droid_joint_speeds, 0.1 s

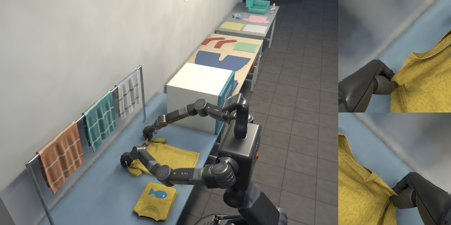R joints 85 25 -118 49 -94 23 -151, 700 -238 22, 7 1 -100, 99 14 7, 0, tips 15 40 124, 21 51 126, 4 48 126, -13 47 122, -28 49 109. L joints 67 3 -66 40 34 -47 36, 699 41 22, 7 -1 -100, -99 13 -7, 0, tips 12 -45 123, 22 -50 126, 2 -54 127, -13 -47 122, -28 -49 109. Torso joints 292. Base. Camera -150 1191 1439, 35 -74 -58, -91 -41 -2

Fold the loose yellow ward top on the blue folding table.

[-0.05, 0.01, 0.00, -0.06, -0.12, -0.24, 0.13, 1.00, 0.000, 0.000, 0.000, 0.000, 0.000, 0.000, 0.000, 0.000, 0.000, 0.000, 0.000, 0.000, 0.000, 0.000, 0.000, -0.02, 0.00, -0.02, -0.03, -0.14, 0.16, 0.09, 1.00, 0.000, 0.000, 0.000, 0.000, 0.000, 0.000, 0.000, 0.000, 0.000, 0.000, 0.000, 0.000, 0.000, 0.000, 0.000, 0.000, 0.000, 0.000, 0.00]
